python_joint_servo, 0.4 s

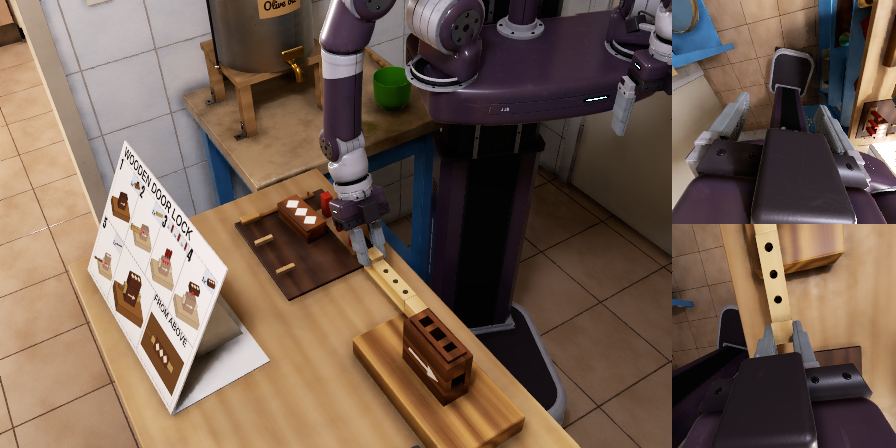R joints 67 5 95 77 84 25 -173, 232 -353 102, 39 16 -91, 38 -92 0, 26. L joints -22 -1 7 141 0 32 22, 267 103 355, 0 0 -100, 0 -100 0, 94. Torso joints 913. Base. Camera 1125 -513 1012, -73 8 -67, 15 99 -5
right.servo_j([1.165, 0.084, 1.652, 1.345, 1.468, 0.431, -3.014])
right.gripper.move(0.026)
left.servo_j([-0.391, -0.018, 0.129, 2.467, -0.001, 0.564, 0.392])
left.gripper.move(0.094)
torso.move(0.913)
base.move(0.000, 0.000, 0.000)

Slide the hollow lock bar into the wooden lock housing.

right.servo_j([1.168, 0.142, 1.574, 1.339, 1.419, 0.446, -2.952])
right.gripper.move(0.000)
left.servo_j([-0.393, -0.017, 0.129, 2.466, -0.002, 0.565, 0.394])
base.move(0.000, 0.000, 0.001)
